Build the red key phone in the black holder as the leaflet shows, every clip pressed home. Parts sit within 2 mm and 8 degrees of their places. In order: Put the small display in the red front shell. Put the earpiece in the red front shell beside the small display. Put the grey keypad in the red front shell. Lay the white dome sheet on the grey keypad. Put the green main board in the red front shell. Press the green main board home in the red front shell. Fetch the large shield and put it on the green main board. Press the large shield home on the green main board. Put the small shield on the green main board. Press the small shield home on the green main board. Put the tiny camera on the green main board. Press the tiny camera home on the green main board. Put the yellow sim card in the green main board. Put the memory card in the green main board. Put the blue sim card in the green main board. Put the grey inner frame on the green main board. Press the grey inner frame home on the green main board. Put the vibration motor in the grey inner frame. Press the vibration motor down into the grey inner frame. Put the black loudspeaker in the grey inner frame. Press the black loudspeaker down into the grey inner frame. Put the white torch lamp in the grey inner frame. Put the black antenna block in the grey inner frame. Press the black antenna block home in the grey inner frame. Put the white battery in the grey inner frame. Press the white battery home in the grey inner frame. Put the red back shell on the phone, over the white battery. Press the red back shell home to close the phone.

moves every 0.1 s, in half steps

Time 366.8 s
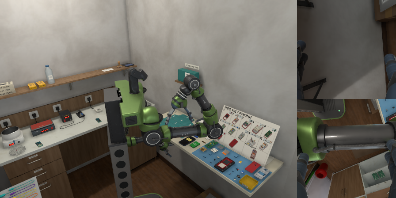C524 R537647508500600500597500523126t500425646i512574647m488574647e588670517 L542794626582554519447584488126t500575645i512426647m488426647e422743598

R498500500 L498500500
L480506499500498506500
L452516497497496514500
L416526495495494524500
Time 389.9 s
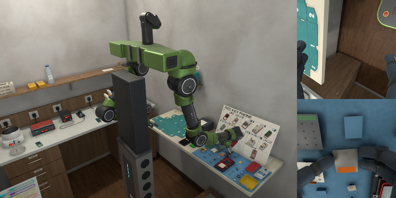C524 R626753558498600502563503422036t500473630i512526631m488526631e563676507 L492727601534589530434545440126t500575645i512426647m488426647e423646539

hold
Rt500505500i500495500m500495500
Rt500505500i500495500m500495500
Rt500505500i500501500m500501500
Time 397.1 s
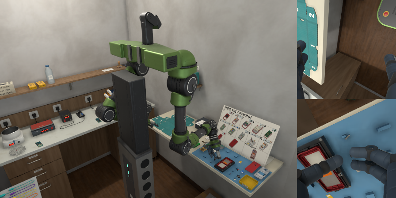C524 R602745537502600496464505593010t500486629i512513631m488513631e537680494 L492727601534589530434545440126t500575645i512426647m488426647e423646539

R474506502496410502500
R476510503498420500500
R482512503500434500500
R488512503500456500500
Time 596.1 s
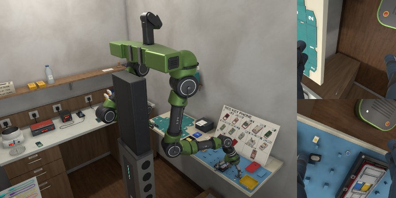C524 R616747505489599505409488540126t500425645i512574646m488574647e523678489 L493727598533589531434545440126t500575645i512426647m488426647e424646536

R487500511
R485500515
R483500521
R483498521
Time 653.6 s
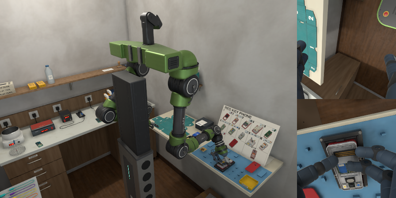C524 R610746523506600499450504587017t500479629i512521630m488506629e532679487 L493727598534589531434545440126t500575645i512426647m488426647e424646536

hold
hold
hold
hold
R502500500502494504500
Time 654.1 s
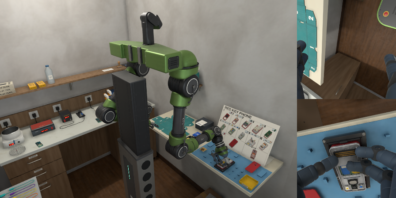C524 R611746522506600498450504587017t500479629i512521630m488506629e531679486 L493727598533589531434545440126t500575645i512426647m488426647e424646536

R502500500506488508500
R502502500506488508500
R500504500
hold
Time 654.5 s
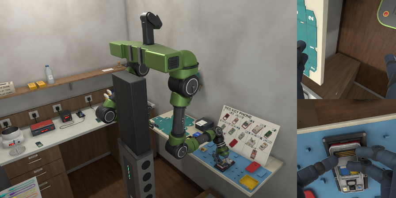C524 R611747522502600501446500584017t500479629i512521630m488506629e531679487 L493727598533589531434545440126t500575645i512426647m488426647e424646536

Rt500502499i500496498
R500502500500498500500t500501500i500499500
Rt500499500i500501500m500501500
Rt500498500i500503500m500502500
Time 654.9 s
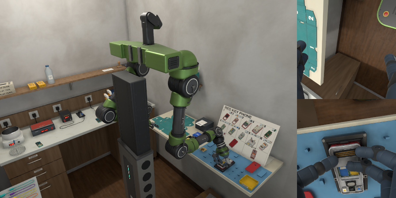C524 R611747522502600501445500583018t500479629i512521631m488506629e531679487 L493727598533589531434545440126t500575645i512426647m488426647e424646536

Rt500496500i500504500m500504500
Rt500495500i500505500m500505500
Rt500497500i500503500m500514501
Rt500499500i500499500m500514501
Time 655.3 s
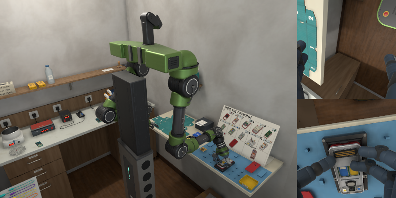C524 R611747522502600501445500583028t500475629i512526631m488515629e531679487 L493727598533589531434545440126t500575645i512426647m488426647e424646536

Rm500512501
Rm500506501
Rt500500501
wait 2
R500496500
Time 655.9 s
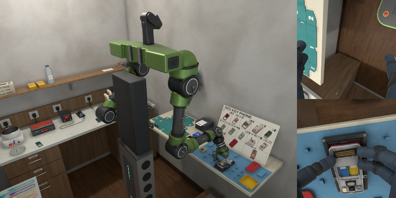C524 R611747522502600501445500583031t500475630i512524630m488523631e531679487 L493727598534589531434545440126t500575645i512426647m488426647e424646536

R498492500t500499500
R492486506504500504500
R485486511506500506500
R481488517508500508500
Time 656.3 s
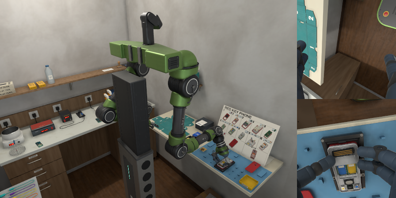C524 R610745523500600503445498583032t500475630i512524630m488523631e530679486 L493727598533589531434545440126t500575645i512426647m488426647e424646536

R479494521510500509500
R481500519508500508500
R485504515508500508500
R492508508
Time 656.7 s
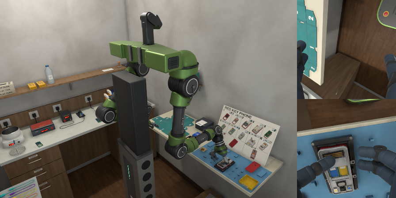C524 R607745526496600507445492583032t500474630i512524630m488523631e530679486 L493727598533589531434545440126t500575645i512426647m488426647e424646536

R496510504
R498514502
R498514500
R498516500
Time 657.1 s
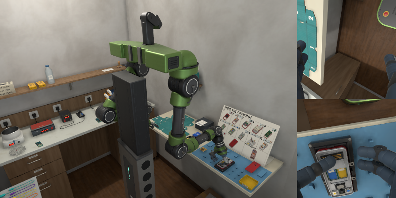C524 R606746526495600507445491583031t500475628i512524630m488523631e530679486 L493727598534589531434545440126t500575645i512426647m488426647e424646536

R498518500
R498518502t500499502
hold
Rt500498503
Rt500498504
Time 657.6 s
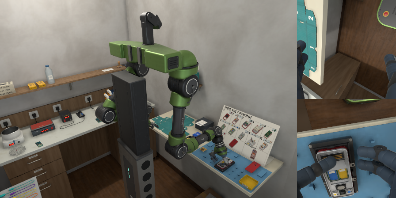C524 R607747526496600507445492583030t500476627i512524631m488523631e530679486 L493727598534589531434545440126t500575645i512426647m488426647e424646536

hold
Rt500497504
Rt500497504
R498510502t500497505
R498504502t500496505
R498498502
R498494502t500496504
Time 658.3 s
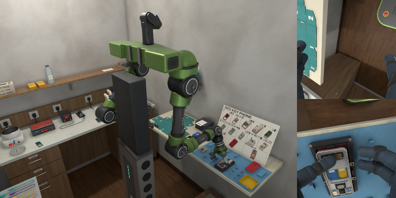C524 R606746526496600507445492583031t500475630i512524631m488523631e530679486 L493727598534589531434545440126t500575645i512426647m488426647e424646536

R500486506
R499474514
R502464536500502500500
R504456566498502498500t500501498
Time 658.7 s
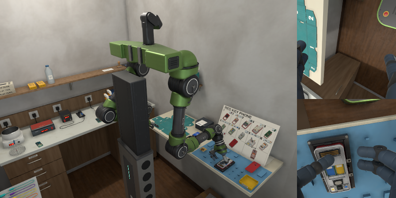C524 R606743528495600507445491583034t500472633i512524631m488523631e531679486 L493727598533589531434545440126t500575645i512426647m488426647e424646536

R504458596496504498500t500502497
R507462621496504498500
R506470637494504498500
R508474643494504498500t500501499
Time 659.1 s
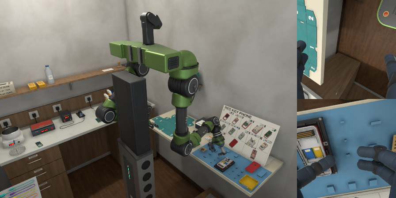C524 R607738543497600505447494584032t500474630i512524631m488523631e540680493 L493726598533589531434545440126t500575645i512426647m488426647e424646536

R508480645494504498500
R508482645496504498500
R506486645496504498500
R506488645496504498500
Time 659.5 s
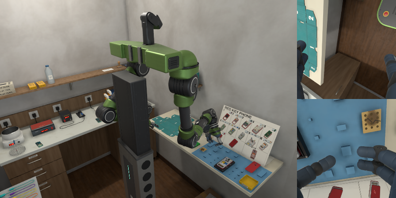C524 R609735565499600502449498586031t500475629i512524631m488523631e551678509 L493727598533589531434545440126t500575645i512426647m488426647e424646536

R506488645496504496500
R506490645496504496500
R506492643496504496500
R506494637496504498500
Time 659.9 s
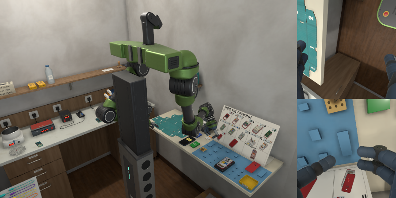C524 R609734587501600499450501587031t500475629i512524631m488523631e559672528 L493727598533589531434545440126t500575645i512426647m488426647e424646536

R505494618496504498500
R505494594
R502496570
R501496548
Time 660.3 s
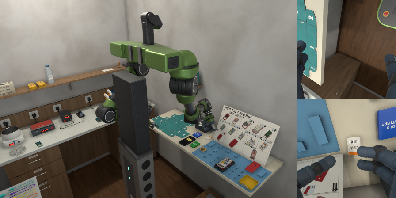C524 R610733604502600497452503588031t500475629i512524631m488523631e565661544 L493727599533589530434545440126t500575645i512426647m488426647e424646536

R498496528500502500500
R499498514
hold
hold
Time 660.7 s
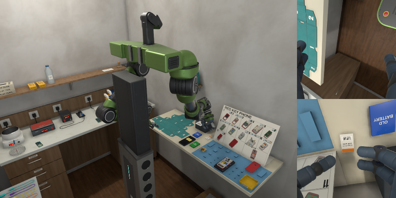C524 R610733608502600497453504588031t500475629i512524631m488523631e566658549 L493727598533589530434545440126t500575645i512426647m488426647e424646536

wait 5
R498498496
hold
hold
hold
hold
R500508498e500510500 L498508498e500510500
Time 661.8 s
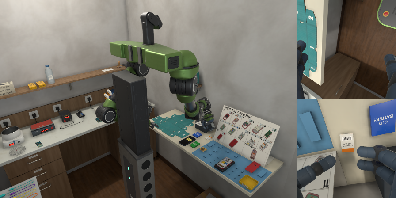C524 R610733608501600497453504588031t500475629i512524631m488523631e566658549 L493727598533589530434545440126t500575645i512426647m488426647e424646536

R500526498e500528500 L498526498e500526500
R500546498e500544500 L498546498e500546500
R498560498e500556502 L500562498e500558502
R498566498e500558502 L500568498e502562502
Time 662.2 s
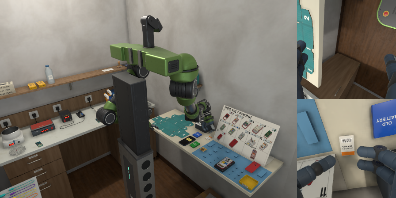C524 R610739608502600497453503588031t500475629i512524631m488523631e566663549 L493732598533589531434545440126t500575645i512426647m488426647e424651536

R498564498e500558502 L500564498e500562502
R498552498e498562498 L498552498e500558498
hold
R500514498
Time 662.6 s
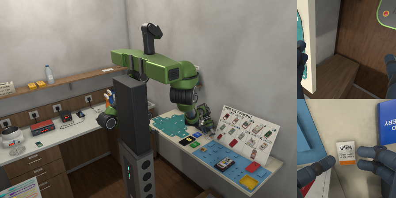C524 R610747608501600497453504588031t500475629i512524631m488523631e566672549 L493740599533589530434545440126t500575645i512426647m488426647e424660536

hold
hold
hold
hold
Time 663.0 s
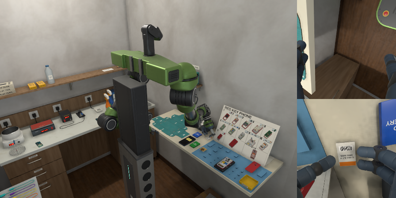C524 R610748608501600497453503588031t500475629i512524631m488523631e566673549 L493741598533589530434545440126t500575645i512426647m488426647e425661535

R498512498500498500500 L500500498
R498526498500496498500
R498532498
R498528498
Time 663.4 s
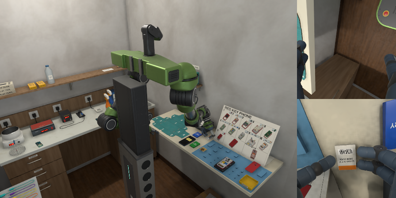C524 R610751608502600497451504587031t500475629i512524631m488523631e566672549 L493741599533589531434545440126t500575645i512426647m488426647e424661536

R498520498
R498514498
hold
hold
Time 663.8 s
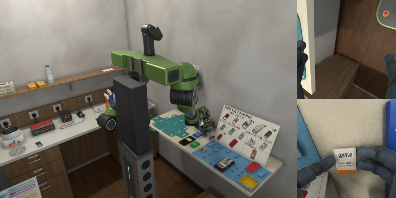C524 R610754608502600497451504587031t500475629i512524631m488523631e566671550 L493742599533589530434545440126t500575645i512426647m488426647e424661536

hold
hold
Rt500505500i500495500m500495500
hold
Rt500505500i500495500m500495500
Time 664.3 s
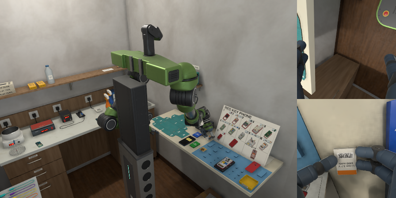C524 R610754608502600497451504587026t500478630i512521631m488521631e566671550 L493742598533589530434545440126t500575645i512426647m488426647e424661536

Rt500501500i500499500m500499500
Rt500502499i500498499m500498499
Rt500502498
Rt500504499i500497499m500497499
Rt500504499
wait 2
R500498498
R500494498
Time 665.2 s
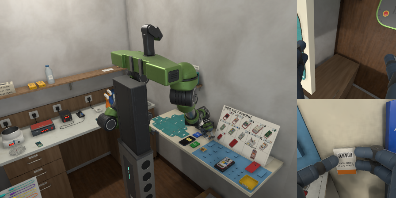C524 R610753608502600497451504587023t500479629i512520630m488520631e566671550 L493742598533589530434545440126t500575645i512426647m488426647e424661536

R500490498
R500484496
R499476484
R500468468500498500500
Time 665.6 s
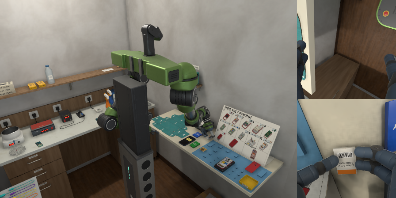C524 R610752607502600497451504587023t500480629i512520631m488520631e566672549 L493742599533589530434545440126t500575645i512426647m488426647e424661536

R502466438
R503466410500496500500
R503470382502494500500
R504474366502490498500
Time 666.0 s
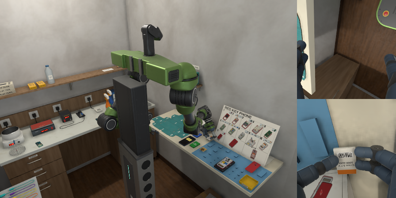C524 R611747597502600497450504586023t500480629i512520631m488520631e562681537 L493742599533589530434545440126t500575645i512426647m488426647e424661536

R504478356
R505482352500492500500
R505486352498494500500
R504490354496496502500
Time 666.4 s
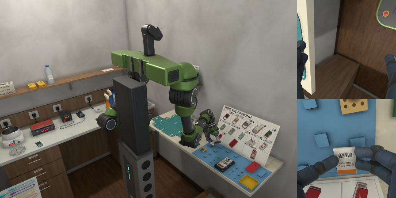C524 R612744575503600498446503584023t500480629i512520631m488520631e555690518 L493741598533589530434545440126t500575645i512426647m488426647e424661536

R504492354496496502500
R504494354496494502500
R505496352498494500500
R504500354498494500500
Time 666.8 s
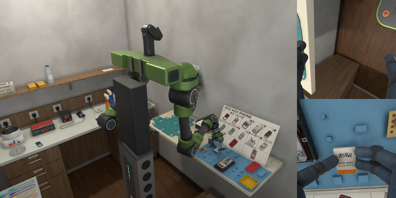C524 R613743553502600497444503582023t500480629i512520631m488520631e548694503 L493741598533589530434545440126t500575645i512426647m488426647e424661536

R504502358498494500500
R504506368498494500500
R502508392
R501510416498496498500
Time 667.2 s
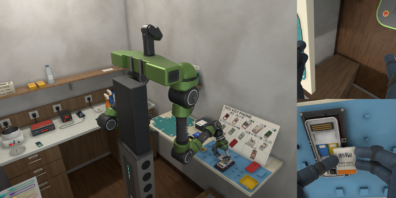C524 R614744535501600497441503581023t500480629i512520631m488520631e538695492 L493741598534589531434545440126t500575645i512426647m488426647e424661536

R501512444
R500512464
R499510480
R501506490
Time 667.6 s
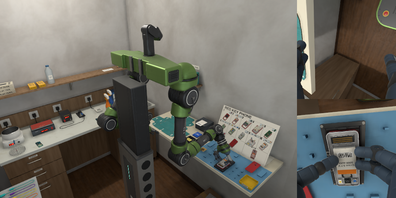C524 R614746525502600496440504580023t500480629i512520631m488520631e534695489 L493741598533589531434545440126t500575645i512426647m488426647e424661536

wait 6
R500500502
hold
hold
R500502502502500502500
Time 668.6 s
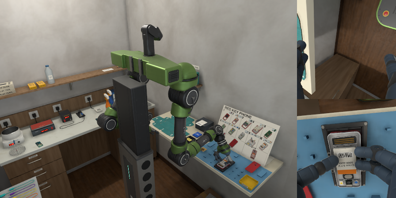C524 R614746525503600496440505580023t500480629i512520631m488520631e534695489 L493741598533589531434545440126t500575645i512426647m488426647e424661536

R498506502
hold
Rt500503498i500498499
Rt500501500i500499500m500499500
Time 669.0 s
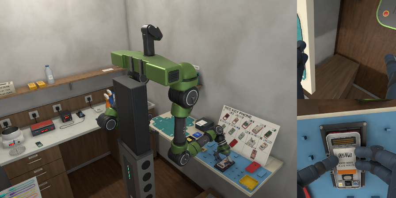C524 R614747525502600497440503580023t500480629i512520631m488520631e534695489 L493741598533589531434545440126t500575645i512426647m488426647e424661536

Rt500499500i500501500m500501500
Rt500498500i500503500m500503500
Rt500497500i500504500m500504500
Rt500497500i500503500m500503500
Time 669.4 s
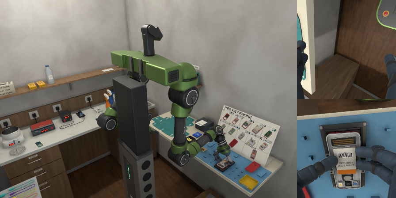C524 R614747525502600497440503580027t500478630i512522631m488522631e534695489 L493741598533589531434545440126t500575645i512426647m488426647e424661536

Ri500501500
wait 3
R500496500
R502492500t500504500i500496500m500495500
R508488502502500500500t500505500i500495500
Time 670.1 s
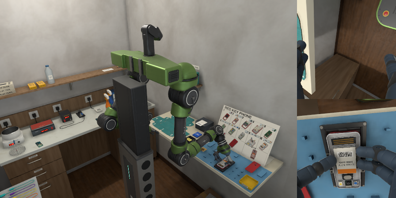C524 R614746525502600497440503580027t500478630i512522631m488522631e534695489 L493741598533589531434545440126t500575645i512426647m488426647e424661536

R514490503504500502500t500505500i500495500m500495500
R518496505t500505500i500495500m500494500
R516504505t500505500i500495500
R510508505502500500500t500502499i500498499m500498499
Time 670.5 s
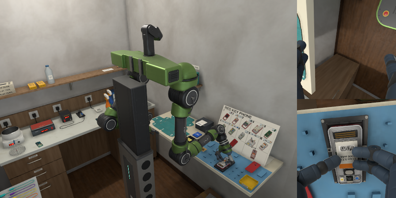C524 R616746526501600499440502580016t500483630i512517631m488516631e536695490 L493741598533589531434545440126t500575645i512426647m488426647e424661536

R504512502t500502500i500497500m500498500
R502514500t500502499i500499499m500498499
R500520500t500499500i500500501m500499500
R500522500t500502499i500499499m500498499
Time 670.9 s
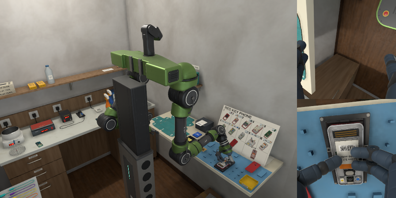C524 R617747526501600499440501580013t500485628i512514630m488514630e536695491 L493741598534589531434545440126t500575645i512426647m488426647e424661536

R498524500t500503499i500498499m500498499
R500524500
hold
Ri500499501
hold
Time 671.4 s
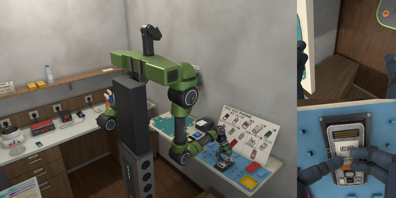C524 R617748526502600499440502580009t500487626i512513628m488513628e536695491 L492742598534589531434545440126t500575645i512426647m488426647e424661536

hold
R498512500
R498502500t500499502i500500502m500501502
R498494500t500496503i500503502m500503502
R502488498t500492503i500507502m500507502
R514484497t500483503i500516502m500517502
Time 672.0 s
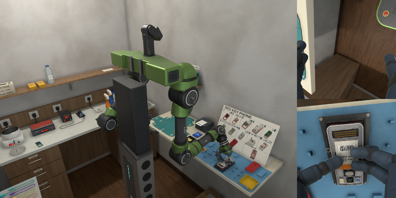C524 R617747526501600499440501580013t500485628i512515630m488515630e536695491 L493742598533589531434545440126t500575645i512426647m488426647e424661536

R532484494t500478502i500518501m500518501
R559486491t500486500i500513500m500513500
R585488487t500494500
R607492484498500500500i500502500
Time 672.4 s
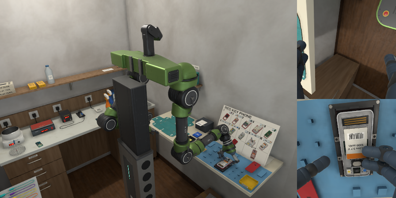C524 R624745525501600499440501580048t500466629i512531630m488531631e541695494 L493741598534589531434545440126t500575645i512426647m488426647e424661536

R623494483
R631498482498500498500
R631500480
R625500479
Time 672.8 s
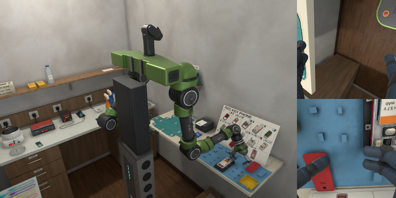C524 R643745523501600498440502580048t500467630i512532631m488532630e555694500 L493741598533589531434545440126t500575645i512426647m488426647e424661536

R613502480498500498500
R593504485
R571506488
R548506493
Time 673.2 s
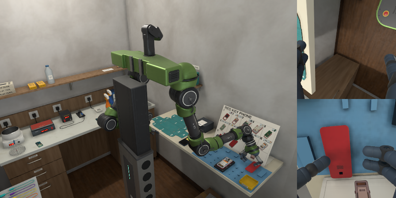C524 R659745520501600498440502580048t500467630i512532631m488532630e568690504 L493741598533589531434545440126t500575645i512426647m488426647e424661536

R532506496
hold
hold
hold
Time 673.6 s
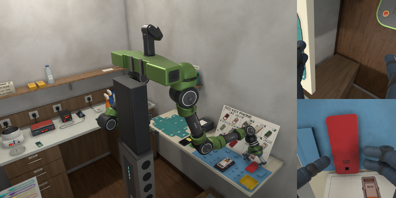C524 R663746520501600498440503580048t500467630i512532631m488532630e571689505 L493741598533589531434545440126t500575645i512426647m488426647e424661536

hold
R498514498500500498500
R498526496
R498532496
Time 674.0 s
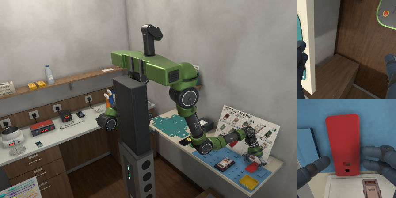C524 R663749519502600498440503580048t500467630i512532631m488532630e571689505 L493741598533589531434545440126t500575645i512426647m488426647e424661536

R498528498
R498520498
R498512500
R498506500
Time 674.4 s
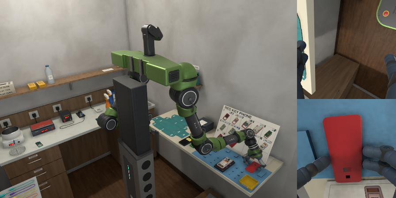C524 R663752519502600498440503580048t500467630i512532631m488532630e571689505 L493741598533589531434545440126t500575645i512426647m488426647e424661536

hold
hold
hold
Rt500505500i500495500m500495500
hold
